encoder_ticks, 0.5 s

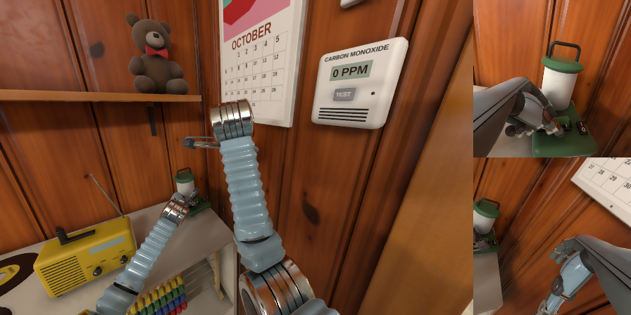R joints 78 -19 1 93 -27 -115 15, 571 84 278, 0 0 -100, 100 0 0, 108, tips 16 23 126, 25 155 127, 7 155 127, -11 156 122, -28 156 103. L joints 36 27 -2 84 -5 -59 92, 731 327 52, 62 -41 -66, -55 -83 0, 4, tips 17 -69 129, 16 -108 127, 7 -70 77, -9 -63 67, -21 -60 60. Torso joints 390. Camera 139 15 491, 93 15 -32, 16 -99 0
2932,1828,2063,3106,1746,739,2224,108,16,23,126,25,155,127,7,155,127,-11,156,122,-28,156,103,2461,2358,2023,3003,1988,1381,3099,4,17,-69,129,16,-108,127,7,-70,77,-9,-63,67,-21,-60,60,390

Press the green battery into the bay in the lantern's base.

2932,1828,2063,3106,1746,739,2224,108,16,23,126,25,155,127,7,155,127,-11,156,122,-28,156,103,2517,2386,2002,3013,2033,1263,3017,2,16,-70,129,16,-108,127,7,-69,81,-10,-63,72,-20,-61,62,390
